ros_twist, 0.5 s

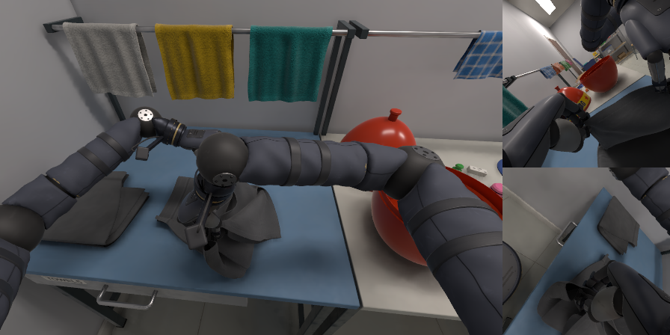R 380 78 919, 6 -30 -95, 20 94 -29, 2, tips 16 42 123, 20 59 126, 3 57 125, -13 53 122, -28 54 110. L 560 66 939, -3 -46 -89, 6 88 -46, 0, tips 14 -51 119, 22 -60 126, 4 -52 123, -13 -52 121, -28 -53 110. Base. Head 0 42. Camera 134 -2 1327, 74 0 -67, 0 -100 0

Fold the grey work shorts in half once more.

right_twist: {linear: {x: 0.011, y: 0.107, z: -0.046}, angular: {x: -0.10, y: 0.08, z: -0.01}}
right_gripper: {position: 0.000}
right_thumb: {thumb_x: 0.000, thumb_y: 0.000, thumb_z: 0.000}
right_index: {index_x: 0.000, index_y: 0.000, index_z: 0.000}
right_middle: {middle_x: 0.000, middle_y: 0.000, middle_z: 0.000}
right_ring: {ring_x: 0.000, ring_y: 0.000, ring_z: 0.000}
right_little: {little_x: 0.000, little_y: 0.000, little_z: 0.000}
left_twist: {linear: {x: 0.012, y: 0.125, z: -0.062}, angular: {x: -0.13, y: 0.01, z: 0.00}}
left_gripper: {position: 0.000}
left_thumb: {thumb_x: 0.000, thumb_y: 0.000, thumb_z: 0.000}
left_index: {index_x: 0.000, index_y: 0.000, index_z: 0.000}
left_middle: {middle_x: 0.000, middle_y: 0.000, middle_z: 0.000}
left_ring: {ring_x: 0.000, ring_y: 0.000, ring_z: 0.000}
left_little: {little_x: 0.000, little_y: 0.000, little_z: 0.000}
cmd_vel: {linear: {x: 0.000, y: 0.000}, angular: {z: 0.000}}
head: {pan: 0.00, tilt: 0.00}
